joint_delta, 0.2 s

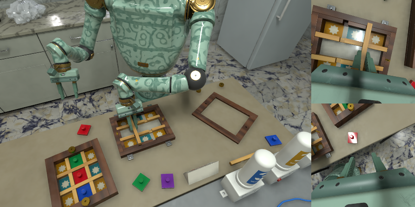R joints 15 21 -2 125 80 -134 -137, 441 -259 133, 39 16 -91, 42 -91 2, 50. L joints 62 12 -88 91 76 -120 -21, 459 55 40, 33 26 -91, 62 -79 0, 13. Torso joints 359. Base. Camera 919 288 761, -65 -18 -74, -28 96 1

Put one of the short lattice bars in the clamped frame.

L498499501493497509490487 B500500500
